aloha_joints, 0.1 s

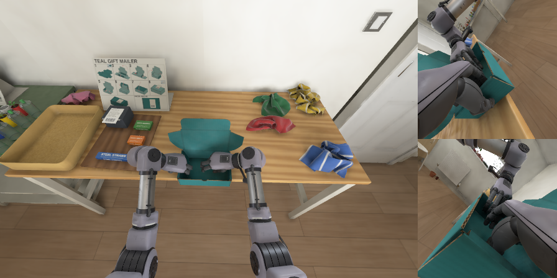R joints 32 -9 75 52 -88 -81, 587 -5 848, 18 41 -89, -2 91 42, 40, tips 16 22 124, 23 76 125, 5 77 126, -11 40 66, -27 37 60. L joints 29 -4 89 38 -99 -83, 577 122 856, 28 -8 -96, 4 100 -7, 18, tips 14 -32 123, 22 -65 125, 5 -64 124, -12 -41 61, -27 -39 55. Torso joints 582. Base. Head 0 52. Camera 236 0 1529, 62 0 -79, 0 -100 0
[0.506, -0.075, 1.547, 0.660, -1.731, -1.449, 0.19, 0.014, -0.032, 0.123, 0.022, -0.065, 0.125, 0.005, -0.064, 0.124, -0.012, -0.041, 0.061, -0.027, -0.039, 0.055, 0.557, -0.158, 1.304, 0.915, -1.538, -1.415, 0.41, 0.016, 0.022, 0.124, 0.023, 0.076, 0.125, 0.005, 0.077, 0.126, -0.011, 0.040, 0.066, -0.027, 0.037, 0.060, 0.582, 0.000, 0.000, 0.000, -0.001, 0.907]

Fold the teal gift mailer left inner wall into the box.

[0.454, -0.022, 1.600, 0.795, -1.656, -1.453, 0.02, 0.017, -0.048, 0.118, 0.021, -0.055, 0.122, 0.005, -0.056, 0.122, -0.011, -0.041, 0.061, -0.027, -0.039, 0.055, 0.546, -0.151, 1.284, 0.926, -1.527, -1.433, 0.72, 0.016, -0.007, 0.123, 0.023, 0.077, 0.125, 0.005, 0.077, 0.126, -0.012, 0.040, 0.066, -0.027, 0.038, 0.059, 0.581, 0.000, 0.000, 0.000, -0.001, 0.907]
